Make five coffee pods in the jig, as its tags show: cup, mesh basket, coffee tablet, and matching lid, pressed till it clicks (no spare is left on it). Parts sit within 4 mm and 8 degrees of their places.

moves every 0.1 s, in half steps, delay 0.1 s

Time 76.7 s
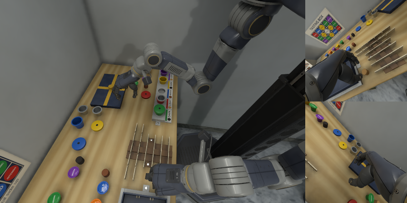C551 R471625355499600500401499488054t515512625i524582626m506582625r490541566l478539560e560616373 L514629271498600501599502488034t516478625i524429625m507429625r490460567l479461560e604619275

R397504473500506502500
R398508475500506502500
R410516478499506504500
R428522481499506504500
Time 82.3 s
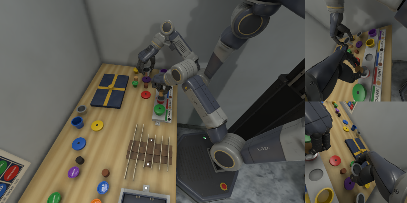C551 R496623402499600499412498453029t515524624i524568626m506569625r490542557l478541552e567618383 L516625367499600501554501416018t515470624i524437626m507436625r490458557l478459552e567611288

hold
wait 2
L502498496
hold
hold
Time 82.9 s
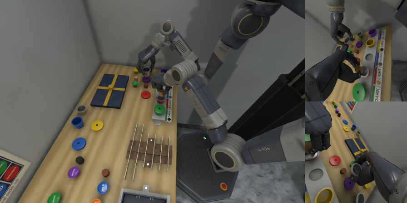C551 R496623402499600499411498454029t515524624i524568626m506569625r490542557l478541552e567618383 L516625367499600501554501416018t515470624i524437626m507436625r490458557l478459552e568612288

hold
L502512498
L502526498
L502530496
L504528497
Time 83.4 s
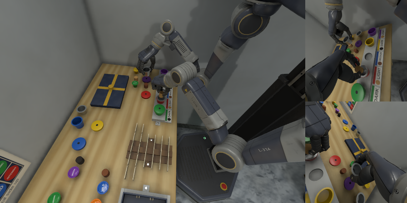C551 R496623402499600499411498454029t515524624i524568626m506569625r490542557l478541552e567618383 L516628367499600501554501416018t515470624i524437626m507436625r490458557l478459552e569612287

L504522499
L502518498t501494499i500503499m499502499
Lt500498500i500501500m500501500
L502502498t500501500i500499500m500499500
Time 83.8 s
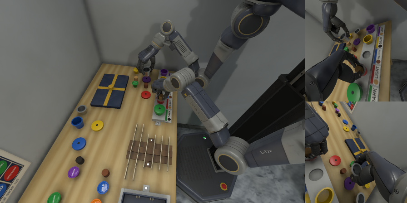C551 R496623402499600499411498454029t515524624i524568626m506569625r490542557l478541552e567618383 L516634366499600501554501416019t515470624i524437625m506436625r490458557l478459552e571614285

Lt500502500i500498500m501498500
Lt500503500i500496500m500496500
Lt500503500
Lt500502500i500497500r500500502l500500502
